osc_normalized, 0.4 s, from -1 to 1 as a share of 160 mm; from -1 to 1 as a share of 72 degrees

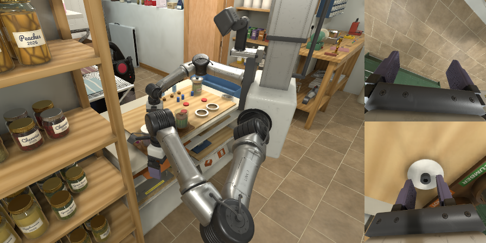R 597 -27 59, 0 0 -100, -93 -38 0, 42. L 299 449 223, 0 0 -100, 0 -100 0, 94. Base. Camera 33 917 756, 32 -77 -56, -92 -38 0

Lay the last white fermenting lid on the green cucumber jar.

[0.002, -0.001, -0.121, 0.000, 0.000, 0.000, 0.27, 0.000, 0.000, 0.000, 0.000, 0.000, 0.000, -1.00, 0.000, 0.000, 0.000]
